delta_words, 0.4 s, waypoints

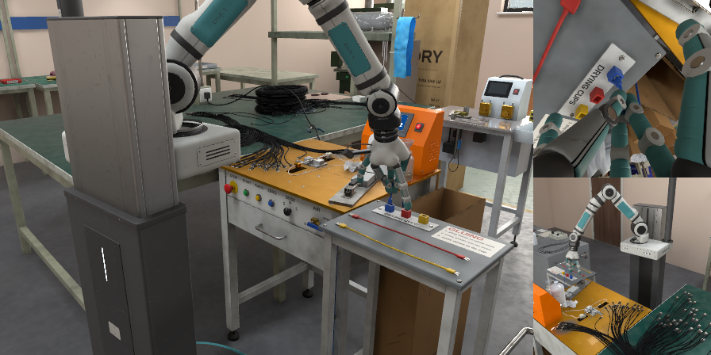R 323 421 1108, 20 96 21, 85 -28 45, 0, tips 0 -5 149, 88 -29 145, 6 5 150, -8 3 150, -89 -28 145. Base. Camera 1277, 0 33 94, 100 1 0

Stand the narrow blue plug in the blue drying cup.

R down 2 open 12t500523487i500500500m486484489r515487489l500500500
